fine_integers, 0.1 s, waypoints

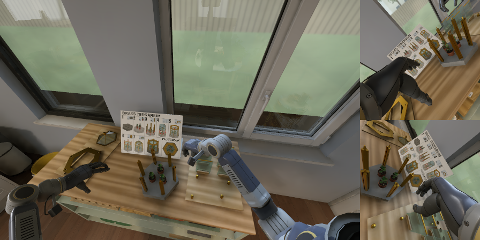R 495 -91 224, 4 2 -100, 84 55 5, 30, tips 15 24 125, 24 69 126, 7 70 126, -10 40 66, -21 39 59. L 446 354 174, 26 -22 -94, -72 60 -34, 96, tips 15 12 123, 21 -106 124, 4 -106 125, -13 -107 122, -28 -104 102. Base. Camera 117 -7 802, 75 -7 -65, -9 -100 0
49493,-9124,22365,14824,27404,627,3037,1512,2412,12457,2360,6923,12555,650,6974,12577,-995,4046,6572,-2119,3945,5906,44606,35391,17416,-12507,26806,-4664,9600,1508,1200,12309,2108,-10567,12423,401,-10621,12529,-1251,-10690,12154,-2812,-10438,10221,0,0,0

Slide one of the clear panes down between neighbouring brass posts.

50757,-14348,20709,20373,23105,899,3060,1508,2424,12458,2421,6997,12568,648,7020,12576,-965,4081,6515,-2174,3945,5864,44609,35367,17446,-12457,26822,-4575,9600,1508,1200,12309,2108,-10566,12423,401,-10620,12530,-1252,-10690,12154,-2812,-10437,10222,-28,16,-2
